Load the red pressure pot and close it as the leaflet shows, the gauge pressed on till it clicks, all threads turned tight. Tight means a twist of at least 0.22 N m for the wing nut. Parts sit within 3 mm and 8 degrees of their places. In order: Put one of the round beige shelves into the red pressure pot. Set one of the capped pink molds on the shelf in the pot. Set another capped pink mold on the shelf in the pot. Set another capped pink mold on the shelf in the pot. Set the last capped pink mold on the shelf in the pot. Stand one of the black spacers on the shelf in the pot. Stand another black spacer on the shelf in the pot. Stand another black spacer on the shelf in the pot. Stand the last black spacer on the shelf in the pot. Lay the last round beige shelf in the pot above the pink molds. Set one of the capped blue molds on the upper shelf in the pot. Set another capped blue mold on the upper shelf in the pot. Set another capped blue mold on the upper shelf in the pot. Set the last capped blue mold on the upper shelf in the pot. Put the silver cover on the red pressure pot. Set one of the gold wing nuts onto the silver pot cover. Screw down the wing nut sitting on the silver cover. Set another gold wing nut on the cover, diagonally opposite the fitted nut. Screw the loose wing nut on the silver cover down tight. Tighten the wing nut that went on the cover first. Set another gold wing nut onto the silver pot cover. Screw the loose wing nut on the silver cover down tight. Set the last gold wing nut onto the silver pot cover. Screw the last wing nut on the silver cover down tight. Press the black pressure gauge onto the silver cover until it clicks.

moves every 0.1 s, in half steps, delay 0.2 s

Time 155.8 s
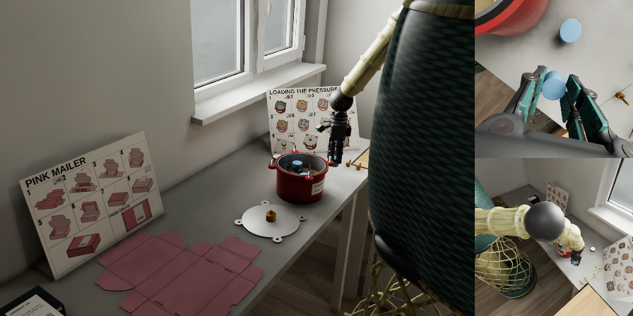C526 R594677620499600500514500599034e655517595

R437444462499492501500
R421466450499490501500
R415478448499490501500e440484495
R414482447500490503500e440488495
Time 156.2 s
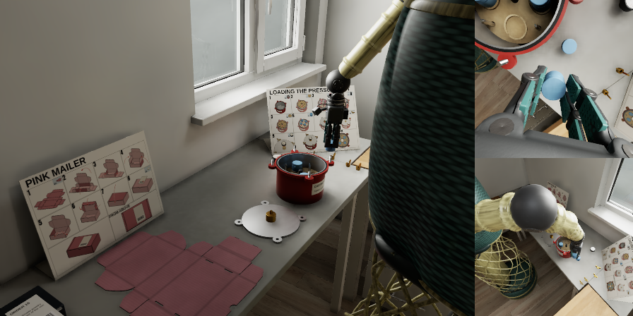C526 R586660615498600500511501599034e656506591

R414482447500490503500e442490493
R414482447500490503500
R411482447499488504500
R414488447499488504500
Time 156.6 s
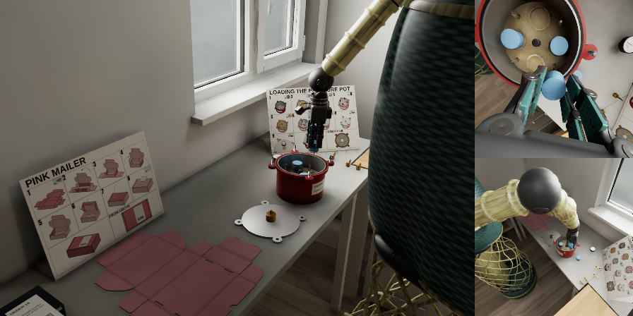C526 R567656603497600499503501600034e641502589

R428510454500488503500e442512496
R446532467500490503500
R471540485500492503500
R488532495500494503500
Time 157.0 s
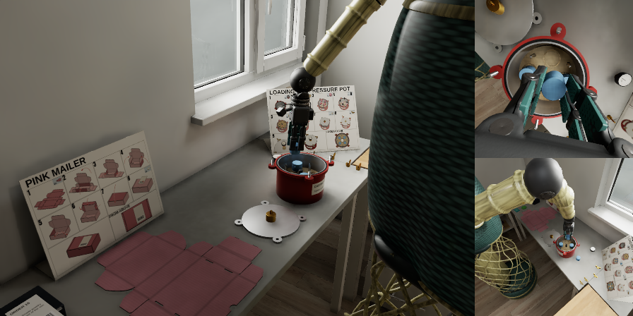C526 R549655592495600499494501600034e627502587

R500518497
hold
hold
hold
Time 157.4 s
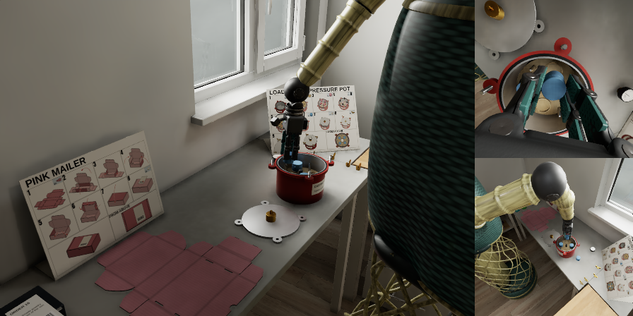C526 R545662590494600499490501599034e621507588

R499512499
R499526499
R500544500
R499552501e479538508
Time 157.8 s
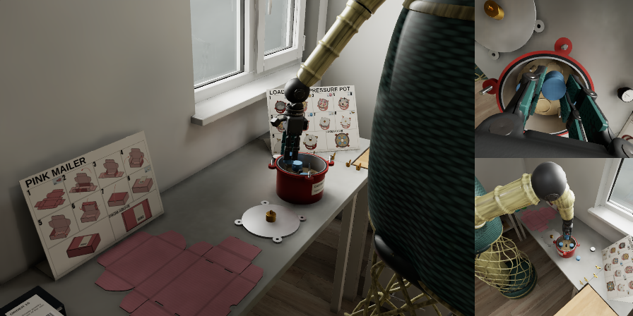C526 R545663590494600499490501599034e620507588

R499546501
R500532500
R500516497
hold
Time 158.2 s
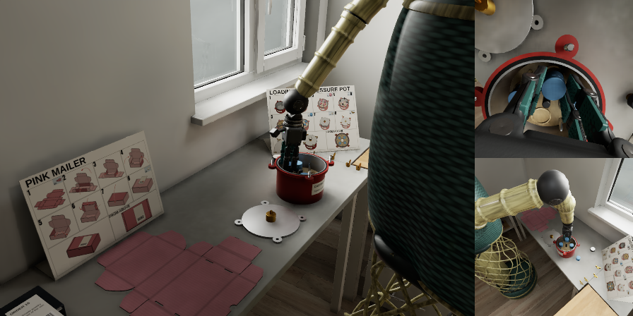C526 R545673590494600498490501599034e616514590

hold
hold
R499502501
R499504501
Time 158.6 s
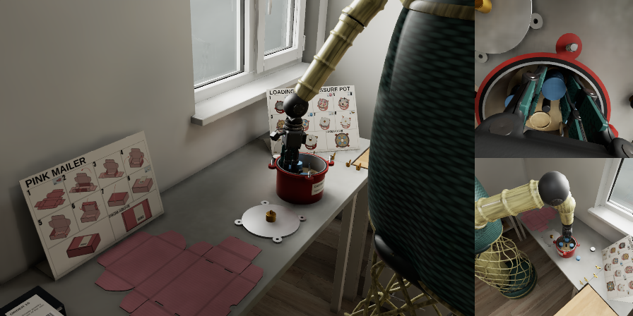C526 R545675590494600499490501599034e615515590

R499506499
R499504499
R500504500
R501504499
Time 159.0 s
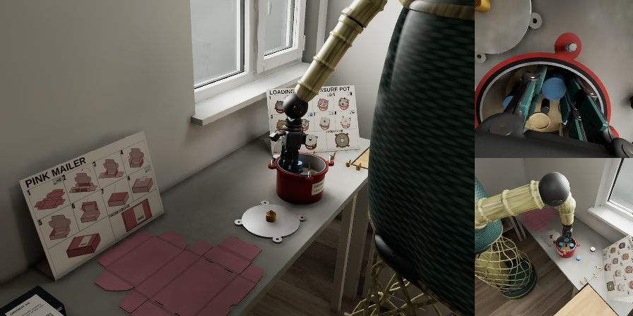C526 R545676590494600499490501599034e614516590

R501504499
R501504499
hold
hold
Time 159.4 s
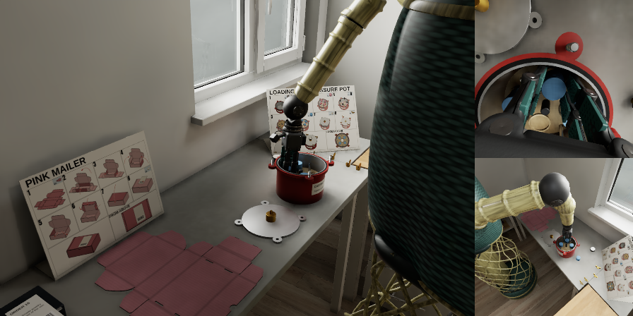C526 R545677590494600499490501599034e614517590

hold
R500498500500500500510
R500500500500500500507
hold
hold
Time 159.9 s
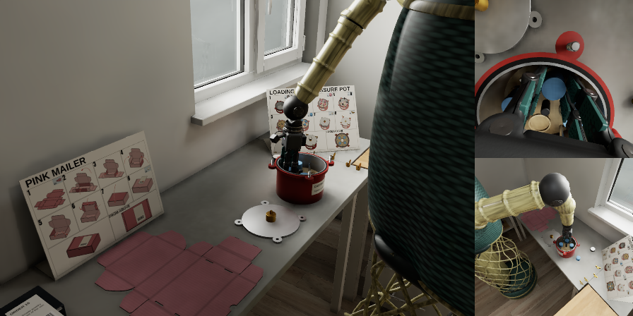C526 R545677590494600499490501599034e614517590

R499490499
R499476499
R501452501
R506426505500498500500e545456498
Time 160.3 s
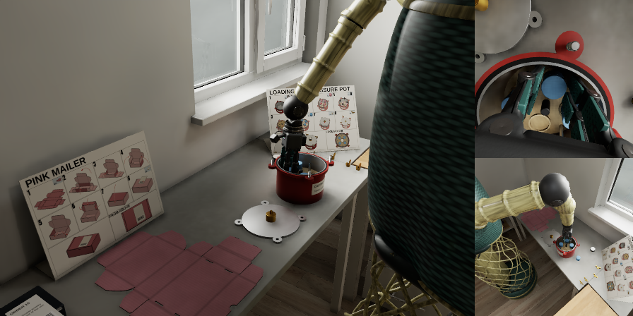C526 R545677590494600499490501599041e614517590

R518422522500492500500e570460503
R539444546501486499500e580480510
R555470568500480497507
R562490577500476497500
